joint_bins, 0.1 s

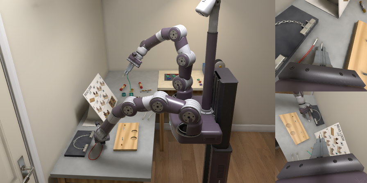R joints 37 -7 17 110 51 49 31, 433 -300 410, 60 29 -75, 80 -26 54, 3. L joints -12 76 17 52 77 37 56, 599 -60 18, 23 -65 -72, -95 -32 0, 3. Torso joints 778. Base. Camera 226 1294 1021, 8 -90 -43, -100 -7 -4

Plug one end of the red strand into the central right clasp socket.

128 128 128 128 128 128 128 0 128 119 130 134 128 128 128 0 128 128 128 128
